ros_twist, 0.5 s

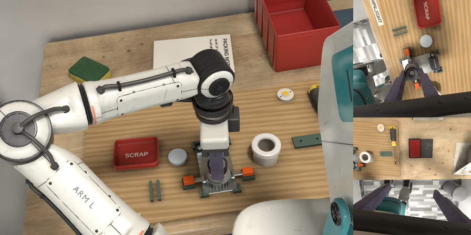R 326 -180 263, 0 0 -100, 0 -100 0, 128. L 343 192 75, 0 0 -100, 100 3 0, 38. Camera -187 160 871, 63 12 -77, 5 -99 -11

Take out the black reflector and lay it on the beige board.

right_twist: {linear: {x: 0.000, y: 0.000, z: 0.000}, angular: {x: 0.00, y: 0.00, z: 0.00}}
right_gripper: {position: 0.128}
left_twist: {linear: {x: 0.064, y: -0.022, z: 0.051}, angular: {x: 0.00, y: 0.00, z: 0.00}}
left_gripper: {position: 0.000}
